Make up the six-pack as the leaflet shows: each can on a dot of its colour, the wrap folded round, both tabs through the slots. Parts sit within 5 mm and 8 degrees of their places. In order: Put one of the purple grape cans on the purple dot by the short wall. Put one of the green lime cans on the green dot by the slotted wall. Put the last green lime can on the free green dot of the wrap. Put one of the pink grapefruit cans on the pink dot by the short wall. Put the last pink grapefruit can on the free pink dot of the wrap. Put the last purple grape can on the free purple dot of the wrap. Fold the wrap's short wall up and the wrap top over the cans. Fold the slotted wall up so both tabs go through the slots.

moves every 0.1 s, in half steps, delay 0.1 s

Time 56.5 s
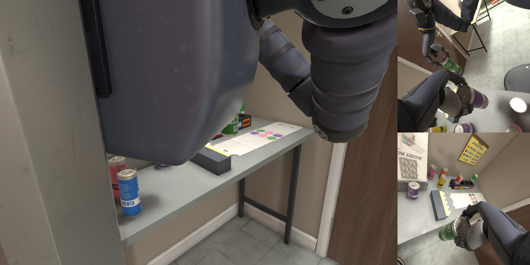C519 R523536423500600500513500599046t515516624i524577625m506576625r490543556l478541551e568540362 L467536419500600500401500516046t515485625i524424625m505424625r490457556l478459551e367496406

B494500500
B480500500
B465500500
B455500500
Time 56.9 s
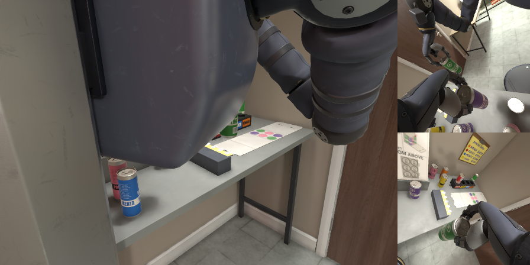C519 R520537418499600499513501599045t515516624i524577625m506576625r490543556l478541551e565540355 L464537414499600499401500517046t514485625i524424625m506423626r490457556l478459551e364496399

B453500500
Lt502476495i499512498m500513496 B459500500
B472500499
B489500498
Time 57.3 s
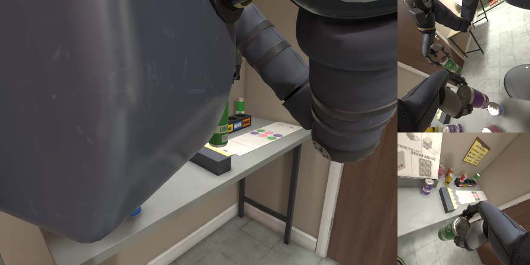C519 R512535398500600501513499599045t516516624i524577625m506576625r490543556l478541551e558540339 L456535394500600501401500517046t514485625i525425625m506423626r490457556l478459551e357496383

B500500489
B502500475
R504500501 B501500459
L502494491 B500500447
